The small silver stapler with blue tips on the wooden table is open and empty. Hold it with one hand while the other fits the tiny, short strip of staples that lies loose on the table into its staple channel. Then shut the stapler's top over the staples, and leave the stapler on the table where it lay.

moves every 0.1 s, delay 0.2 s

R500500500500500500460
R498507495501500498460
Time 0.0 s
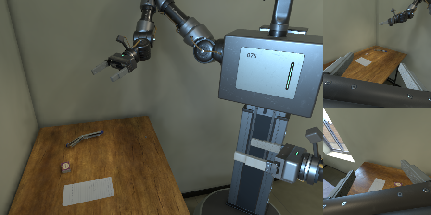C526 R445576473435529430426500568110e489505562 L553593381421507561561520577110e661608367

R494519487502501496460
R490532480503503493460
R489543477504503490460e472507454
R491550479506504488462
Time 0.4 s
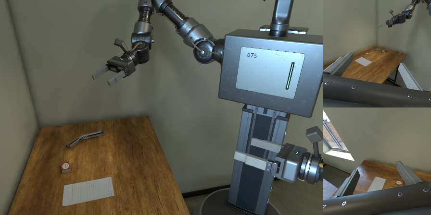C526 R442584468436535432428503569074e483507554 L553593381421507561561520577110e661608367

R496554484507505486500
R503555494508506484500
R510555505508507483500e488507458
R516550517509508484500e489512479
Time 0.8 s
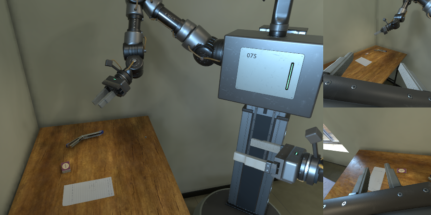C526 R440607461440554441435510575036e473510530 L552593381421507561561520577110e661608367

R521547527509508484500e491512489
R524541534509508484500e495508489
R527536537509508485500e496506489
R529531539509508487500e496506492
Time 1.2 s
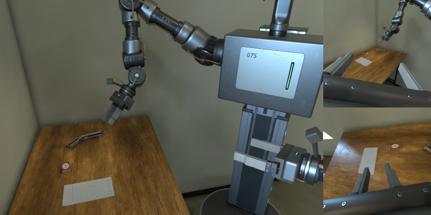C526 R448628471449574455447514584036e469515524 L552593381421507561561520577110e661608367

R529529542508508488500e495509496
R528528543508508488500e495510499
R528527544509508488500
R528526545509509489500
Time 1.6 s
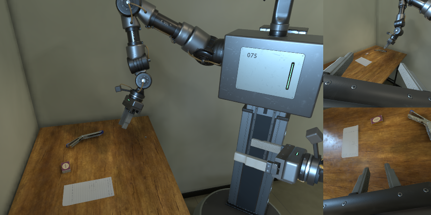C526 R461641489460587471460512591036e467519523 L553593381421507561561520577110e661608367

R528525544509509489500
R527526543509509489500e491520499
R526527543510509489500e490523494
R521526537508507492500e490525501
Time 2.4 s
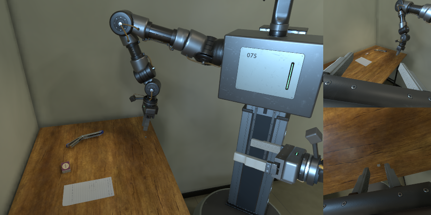C526 R480661520479598496482500598036e460536529 L552593381421507561561520577110e661608367

hold
hold
hold
R499508499500500499480
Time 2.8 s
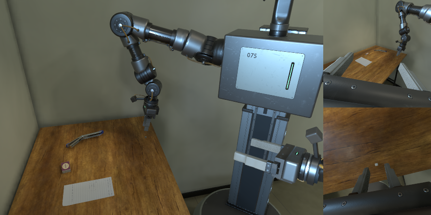C526 R480661520479598496482500598036e460537530 L553593381421507561561520577110e661608367

R498516498500501499500e496516503
R498519497e497522513
R498518497500501500500e498522517
R498516499e499520516
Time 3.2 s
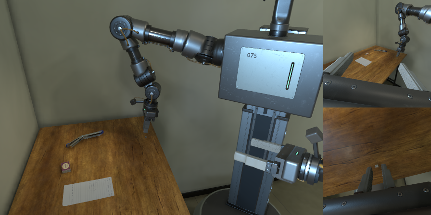C526 R480667520480598496482500598016e459543532 L553593381421507561561520577110e661608367

R498512500e500515513
R498508499e501511512
R499506499e501508511
Re501505507
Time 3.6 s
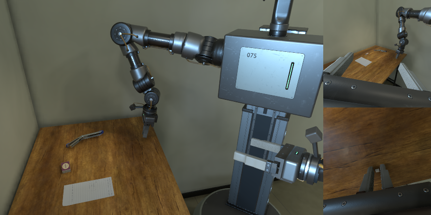C526 R479672519480598496483500599016e459549538 L553593381421507561561520577110e661608367

hold
hold
R501500500500500500492
hold
hold
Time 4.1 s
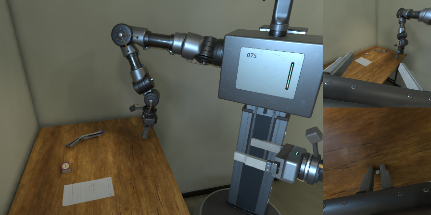C526 R479673519480598496483500599016e459551540 L553593381421507561561520577110e661608367

hold
hold
hold
R495490490500499500497e501492496
R490479478500496500500e501480486
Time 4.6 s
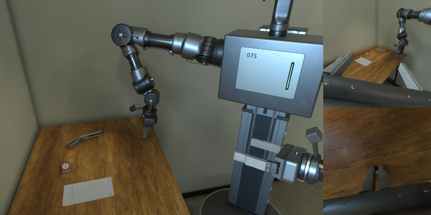C526 R479673519480598496483500599009e459551540 L553593381421507561561520577110e661608367

R489471466500489500500
R493468459501483500500
R496467454501481500500
R499468454500482500500
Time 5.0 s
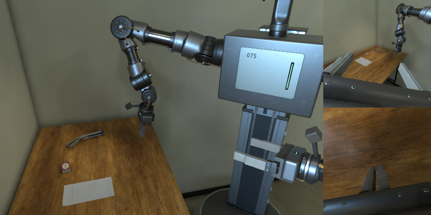C526 R475662506481598494468500595008e459539529 L552593381421507561561520577110e661608367

R502468453500483500500e513464457
R505470453500484500500e513469463
R507470451500484500500e511478478
R508471452500485500500e507487490
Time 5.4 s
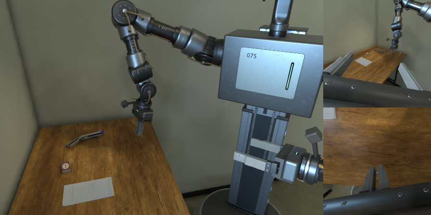C526 R475648486483598489445499583008e464524512 L552593381421507561561520576110e661608367

R509472453500485500500e506489489
R510472452499485500500e507490486
R513473452500485500500e504495486
R515474452500484500500e503499485
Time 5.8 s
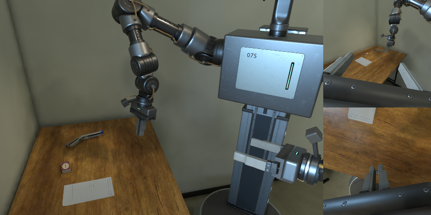C526 R479636465486598485427500568008e468518506 L552593381421507561561520577110e661608367

R518475453500483499500e505498481
R520476454500482499500e508495476
R525478455500480500500e509496473
R529481458499480500500e510498473
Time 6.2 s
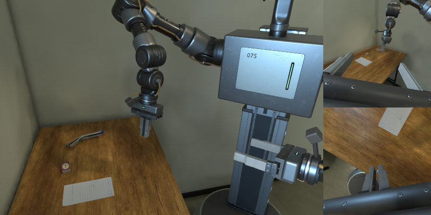C526 R487625444490598483412500548008e470517497 L552593381421507561561520577110e661607367

R529487468499485500500e509500476
R524493480500492500500e504504481
R514497491500497500500e501506489
Re499503498
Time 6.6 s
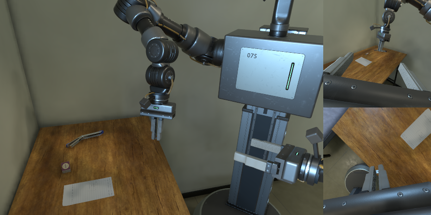C526 R498619430494598481404499527008e474517486 L553593381421507561561520577110e661608367

hold
hold
R500501500
R500503500 L501503500
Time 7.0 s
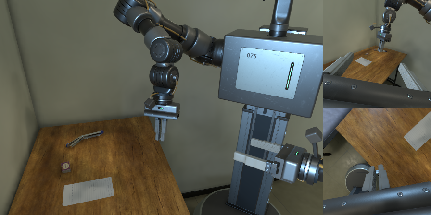C526 R499619429494598481404500527008e474518486 L552593381421507561561520577110e661608367

R500507500e500507501 L500508500e500507500
R500513500e500513501 L500513500e500514500
R500518500e500518501 L500517500e499519500
R500522500e500520500 L500521500e500521500
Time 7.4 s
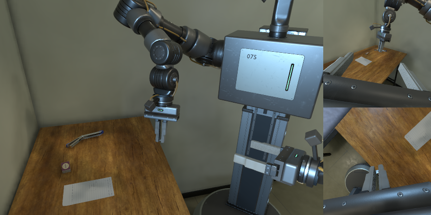C526 R499622429494598481404500527008e474521485 L553596381421507561561520577110e661611367

R500526500e499523499 L500526500e501523501
R500525500e499524499 L500525500e501523501
R500523500e499523500 L500523500e500522500
R500522500e500522501 L500522500e500521500
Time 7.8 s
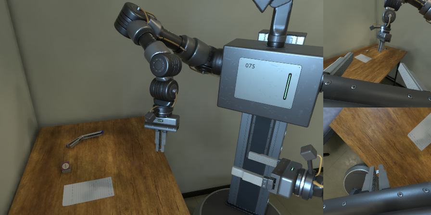C526 R499633429494598481404500527008e473531485 L553607381421507561561520577110e661621367

R500521501e500521501 L500521500e500521500
R500520500e500520501 L500520500e500521500
R500521500e500521500 L500521500e500521500
R500522500e500522500 L500522500e500522500
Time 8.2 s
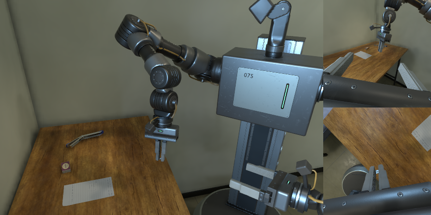C526 R499642429494598481404500527008e473540485 L553616381421507561561520577110e661630367

R500522500e500522501 L500522500e500522500
R500521500e500522501 L500521500e500522500
R500522500e500522500 L500522500e500522500
R500522500e500522500 L500522500e500522500
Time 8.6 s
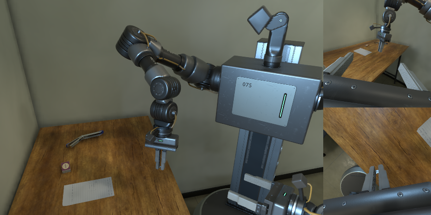C526 R499652429494598481404500527008e473550485 L553626381421507561561520577110e661640367

R500522500e500522501 L500522500e500522500
R500522500e500522501 L500521500e500522500
R501522501e500522501 L501522501e500523500
R501521500e500522501 L500522500e500523500
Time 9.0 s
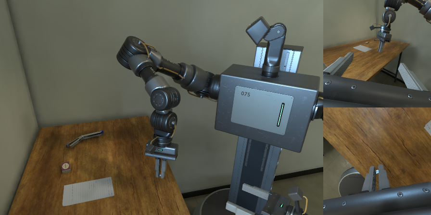C526 R499662429494598481404500527008e473560485 L553636381421507561561520577110e661649367

R500520500e500521502 L500520500e499522500
R500516500e500518503 L500515500e499520499
R500511500e500512503 L500511501e499514499
hold
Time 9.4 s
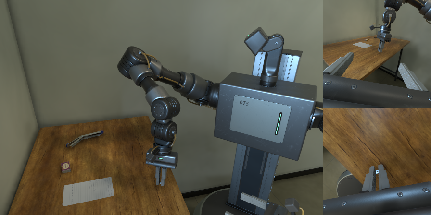C526 R499670429494598481404500527008e474569486 L553644381421507561561520577110e661659367

hold
hold
hold
hold
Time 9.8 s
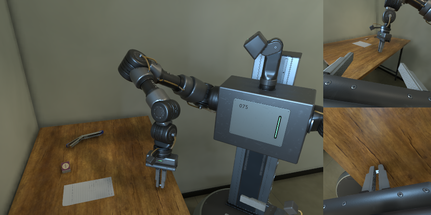C526 R499671429494598481404500527008e474570486 L553645381421507561561520576110e661660367

R500504500
R500506500
R500506500
R500504500500500500510
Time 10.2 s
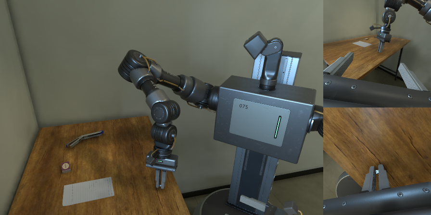C526 R499672429494598481404500527008e474571485 L553645381421507561561520577110e661660367

hold
hold
hold
hold
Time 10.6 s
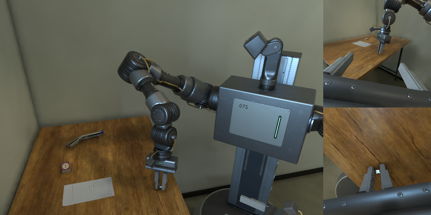C526 R499673429494598481404500527018e473572485 L553645381421507561561520577110e661660367

hold
R494489505
R485478510499501500500
R471476517497503500500
R459480522496504501532 L499500502500500499460
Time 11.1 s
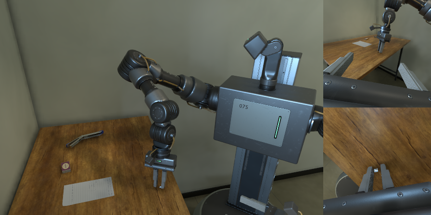C526 R496669431494598480404500527018e473569490 L553645381421507561561520577110e661660367

R453484525497505501500e485508553 L493500507499499496460
R451487525497504501500 L486499513498498493460
R451489526497504501500 L479498521497497489460
R451491527498504501500 L474497526496496486460
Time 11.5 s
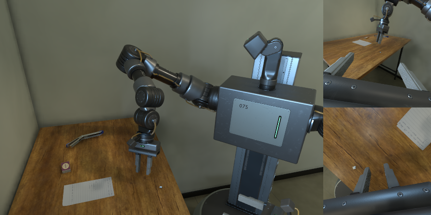C526 R477661441492597475406501533047e466572513 L550645384421512560561517577093e658659367

R451492527498504502500 L472498528496495486460
R451493527498503502500e496519538 L472499528496495486472
R452494527498503501500e497520533 L472500528496495486500
R451495527498503501500e498520529 L473500529496495487500
